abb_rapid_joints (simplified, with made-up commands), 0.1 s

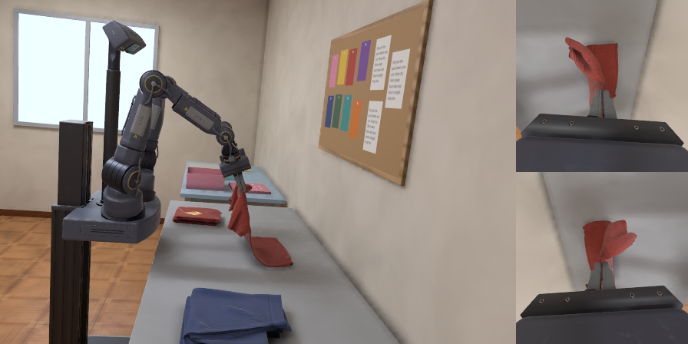R joints -57 28 -52 105 9 36 -92, 501 -117 299, 39 12 -91, -92 -6 -40, 2. L joints -59 30 -56 105 15 37 -99, 506 122 298, 39 -12 -91, 91 -7 40, 2. Torso joints 585. Base. Camera 361 -1756 642, 12 98 -16, 99 -10 10
T_ROB_R: MoveAbsJ [-57.3,28.2,-51.6,105.3,8.6,35.9,-91.9], v10, fine, tool0;
T_ROB_R: g_MoveTo 2.3;
T_ROB_L: MoveAbsJ [-58.9,30.3,-56.2,104.7,15.2,36.5,-98.9], v10, fine, tool0;
T_ROB_L: g_MoveTo 2.0;
Set_torso [584.8];
Set_base [0.0,0.0,0.0];

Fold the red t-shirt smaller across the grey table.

T_ROB_R: MoveAbsJ [-60.5,30.2,-54.6,98.6,4.6,41.0,-92.1], v300, fine, tool0;
T_ROB_R: g_MoveTo 0.0;
T_ROB_L: MoveAbsJ [-62.1,32.1,-59.3,98.4,10.4,41.2,-98.2], v300, fine, tool0;
T_ROB_L: g_MoveTo 0.1;
Set_base [-0.1,0.0,0.0];
